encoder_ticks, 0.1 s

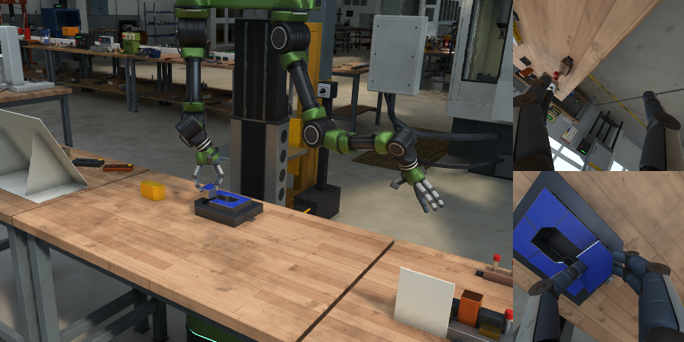R joints -32 0 107 40 -100 85, 395 57 991, 18 11 -98, 67 -74 4, 31, tips 0 -24 145, 12 26 146, -12 24 146. L joints 70 22 80 -27 -95 -35, 247 825 1026, 19 62 -77, -83 -32 -46, 126, tips 0 75 145, 12 -74 147, -12 -74 147. Torso joints 783. Base. Camera 1803 992 1621, -84 -44 -32, -47 88 2
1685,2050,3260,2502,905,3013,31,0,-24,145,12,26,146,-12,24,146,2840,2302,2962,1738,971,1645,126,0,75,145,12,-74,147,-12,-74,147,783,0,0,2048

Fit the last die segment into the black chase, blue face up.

1681,2049,3254,2496,912,3009,17,0,2,134,12,3,139,-12,1,137,2840,2302,2962,1738,971,1645,126,0,75,145,12,-74,147,-12,-74,147,783,0,0,2048
